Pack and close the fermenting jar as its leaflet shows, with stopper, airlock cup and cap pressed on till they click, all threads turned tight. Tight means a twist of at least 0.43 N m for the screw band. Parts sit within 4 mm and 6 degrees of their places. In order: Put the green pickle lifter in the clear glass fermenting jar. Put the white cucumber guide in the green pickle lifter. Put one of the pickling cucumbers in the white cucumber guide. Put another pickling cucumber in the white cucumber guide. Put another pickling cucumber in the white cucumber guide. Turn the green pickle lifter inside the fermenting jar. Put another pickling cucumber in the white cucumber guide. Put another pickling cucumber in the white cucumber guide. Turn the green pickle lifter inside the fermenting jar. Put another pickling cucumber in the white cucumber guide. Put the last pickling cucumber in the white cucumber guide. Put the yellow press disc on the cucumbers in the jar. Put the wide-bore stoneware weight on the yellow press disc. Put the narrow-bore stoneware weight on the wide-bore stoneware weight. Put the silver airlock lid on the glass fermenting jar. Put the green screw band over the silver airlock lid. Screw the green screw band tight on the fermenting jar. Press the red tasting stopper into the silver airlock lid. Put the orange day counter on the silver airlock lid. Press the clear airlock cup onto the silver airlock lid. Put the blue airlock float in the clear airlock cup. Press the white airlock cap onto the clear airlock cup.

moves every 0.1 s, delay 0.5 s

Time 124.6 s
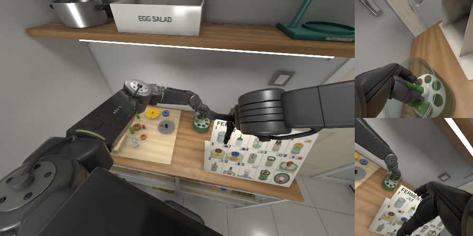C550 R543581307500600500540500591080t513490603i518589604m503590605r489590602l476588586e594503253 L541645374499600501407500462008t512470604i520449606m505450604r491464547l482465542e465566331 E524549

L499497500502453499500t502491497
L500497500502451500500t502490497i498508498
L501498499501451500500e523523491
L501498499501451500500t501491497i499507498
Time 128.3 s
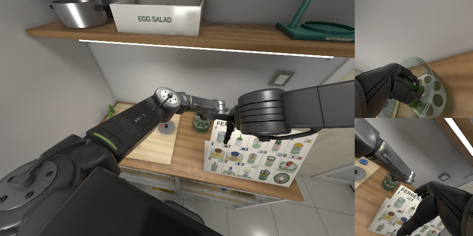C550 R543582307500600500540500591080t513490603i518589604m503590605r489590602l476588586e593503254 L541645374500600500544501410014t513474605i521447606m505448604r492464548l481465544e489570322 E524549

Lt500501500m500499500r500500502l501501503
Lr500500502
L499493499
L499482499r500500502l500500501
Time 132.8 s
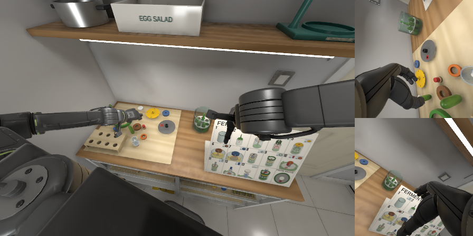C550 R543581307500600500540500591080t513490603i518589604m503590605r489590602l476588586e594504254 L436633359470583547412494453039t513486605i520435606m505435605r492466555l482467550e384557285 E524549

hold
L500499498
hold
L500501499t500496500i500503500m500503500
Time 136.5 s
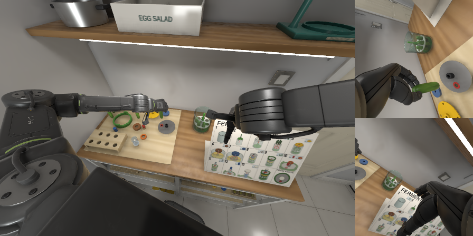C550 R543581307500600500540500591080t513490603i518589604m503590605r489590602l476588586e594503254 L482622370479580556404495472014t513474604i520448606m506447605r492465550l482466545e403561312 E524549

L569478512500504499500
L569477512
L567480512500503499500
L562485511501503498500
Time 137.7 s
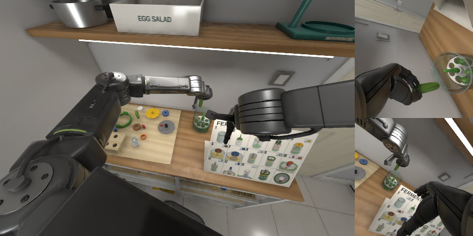C550 R543581307500600500540500591080t513490603i518589604m503590605r489590602l476588586e593503254 L536612381486581557402496481014t513474604i520448606m506447605r492465550l482466545e449561332 E524549

hold
L499504498500503500500
L500510497499506500500
L500524497499507501500
L500537497499507501500e504513498
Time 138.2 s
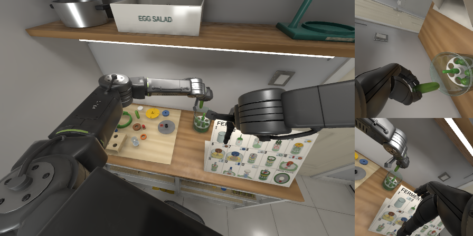C550 R543581307500600500540500591080t513490603i518589604m503590605r489590602l476588586e594503254 L537613381486581557402497481014t513474604i520448606m506447605r492465550l482466545e449562332 E524549

L500549498
L500556498
L500558498
L499557498
L499548498
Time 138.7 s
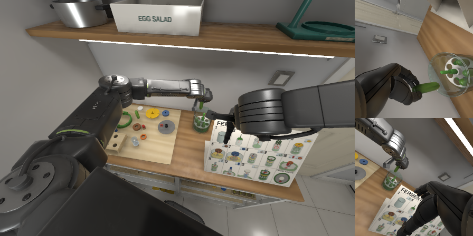C550 R543581307500600500540500591080t513490603i518589604m503590605r489590602l476588586e594503254 L537616381489581557401496486014t513474604i520448606m506447605r492465550l482466545e449563332 E524549

L499538498
L500527498
L500519498
L499512499
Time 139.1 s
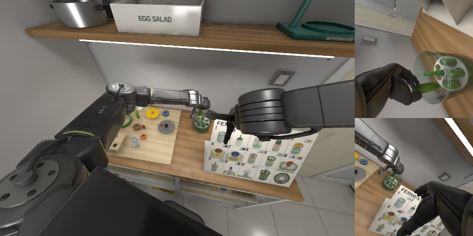C550 R543581307500600500540500591080t513490603i518589604m503590605r489590602l476588586e593503253 L537632381490581557401495489014t513474604i520448606m506447605r492465550l482466545e451570330 E524549

Ll500500501
hold
hold
L499500498t500496499i500503499
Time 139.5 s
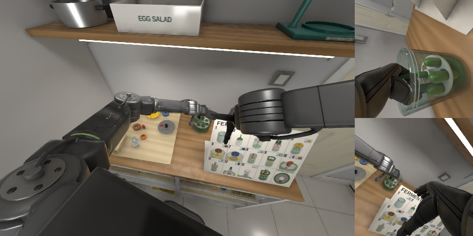C550 R543581307500600500540500591080t513490603i518589604m503590605r489590602l476588586e593503254 L537646381490581557401496489014t513474604i520448606m506447605r492465550l482466545e455579328 E524549

hold
Lt500497499i500502499
Lt500499500i500501500m500501500
Lt500501500i500499500m500499500
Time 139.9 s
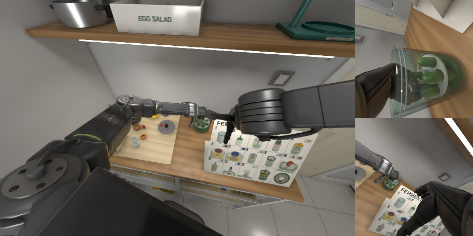C550 R543581307500600500540500591080t513490603i518589604m503590605r489590602l476588586e593503254 L537648381490581557401496489014t513474604i520447606m506447605r492465551l482466546e455580327 E524549

Lt500501500i500499500m500498500
Lt500502500i500498500m500498500
Lt500503500i500497500m500497500
Lt500502500m500498500
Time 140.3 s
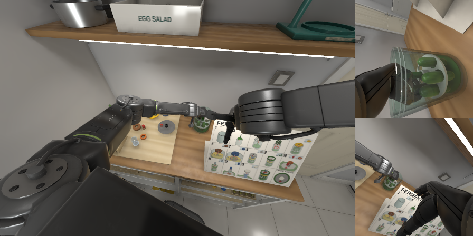C550 R543581307500600500540500591080t513490603i518589604m503590605r489590602l476588586e593503254 L537648381490581557401496489015t513475604i520447606m506447605r492465551l482466546e455580327 E524549

hold
hold
hold
L500497499
L500487499
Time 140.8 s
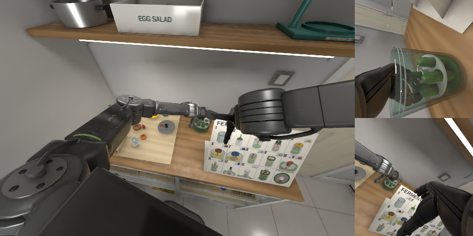C550 R543581307500600500540500591080t513490603i518589604m503590605r489590602l476588586e593503254 L537648381490581557401496489020t513477604i520444606m506444605r492465551l482466546e455580327 E524549

L499474499i500499500r500500501
L499459499r500500502l500500501e491475508
L499449499i500500499l500501502
L500449499r500500502l500501502
L500457499i500501500l500501502
L500471498r500500502
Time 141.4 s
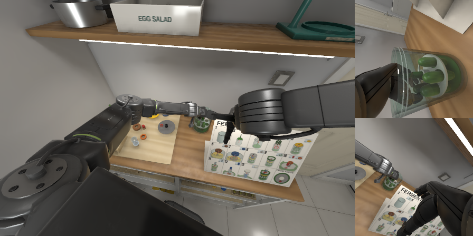C550 R543581307500600500540500591080t513490603i518589604m503590605r489590602l476588586e593503253 L537646381490581557401496489022t513478604i520443606m506444605r492465551l482466546e454579328 E524549

Ll500500501
Ll500500501
Lr500501501
hold
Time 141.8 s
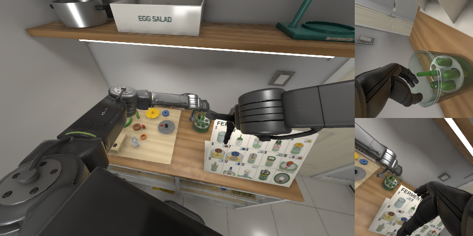C550 R543581307500600500540500591080t513490603i518589604m503590605r489590602l476588586e594503254 L537633381490581558401496489022t513478604i520443605m506444605r492465553l482467548e452572330 E524549

hold
L487497500500501500500t500506500i500494500m500494500
L473495502500502500500t500509500i500491500m500491500
L454493504500503501500
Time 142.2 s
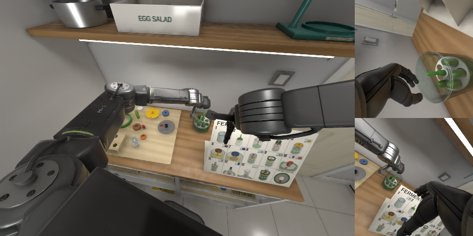C550 R543581307500600500540500591080t513490603i518589604m503590605r489590602l476588586e594503254 L537627381490581558401496490022t513478604i520443606m506444605r492465554l482468549e450568331 E524549

L440491505500504501500e450485494
L430490505500505502500e443480490
L426490506500505502500
L425492506500505502500
L425493506500505502500
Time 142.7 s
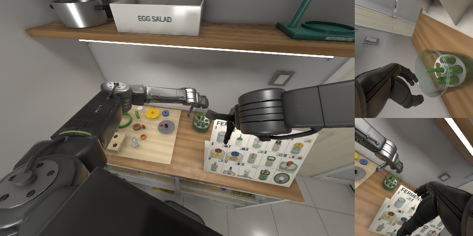C550 R543581307500600500540500591080t513490603i518589604m503590605r489590602l476588586e593503254 L532626381491581558401496491034t513484604i520437606m506437605r492466555l482468550e447568331 E524549

L425494506501505502500
L424496506501505502500
L424498506501505502500
L424499506500505502500
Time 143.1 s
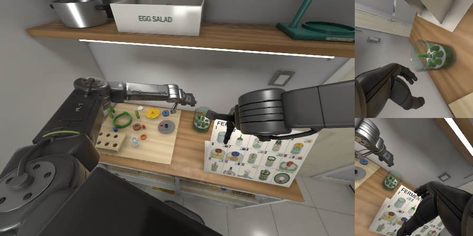C550 R543581307500600500540500591080t513490603i518589604m503590605r489590602l476588586e594503254 L512624383493581558400494496039t513487604i520435606m506435605r492466555l482468550e431563328 E524549

L424501506500505502500
L425504506501505502500
L425507506501505503500
L426510506501505503500
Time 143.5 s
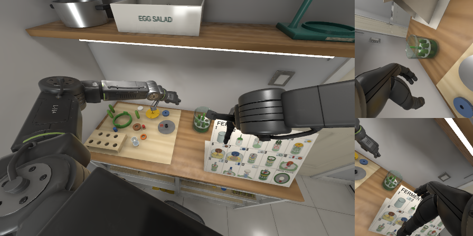C550 R543581307500600500540500591080t513490603i518589604m503590605r489590602l476588586e594503254 L486622386495580560400492502039t513487604i520435606m506435605r492466555l482468550e411558319 E524549

L426513506501505502500
L427516506501505502500
L430520506501505502500
L437524505501505502500e500508499
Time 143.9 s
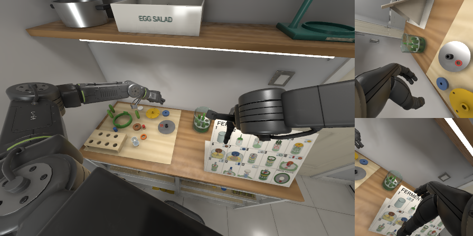C550 R543581307500600500540500591080t513490603i518589604m503590605r489590602l476588586e594503254 L466623388496580560401490507039t513487604i520435606m506435605r492466555l482468550e403558312 E524549

L454528503
L472529501
L487522500
L496513499501500501500
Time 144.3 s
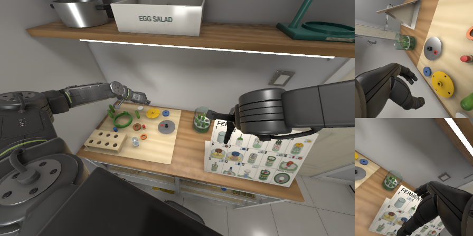C550 R543581307500600500540500591080t513490603i518589604m503590605r489590602l476588586e594504254 L441629390498580560402488512039t513487604i520435606m506435605r492466555l482468550e396560305 E524549

hold
hold
hold
hold
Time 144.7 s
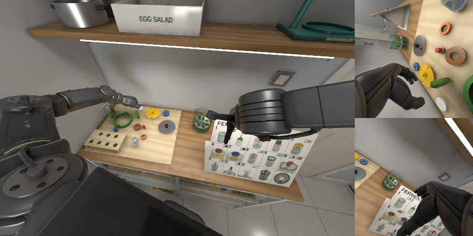C550 R543582307500600500540500591080t513490603i518589604m503590605r489590602l476588586e594504254 L429638391499579561402487515039t513487604i520435606m506435605r492466555l482468550e398564305 E524549

hold
hold
hold
L502498499
hold
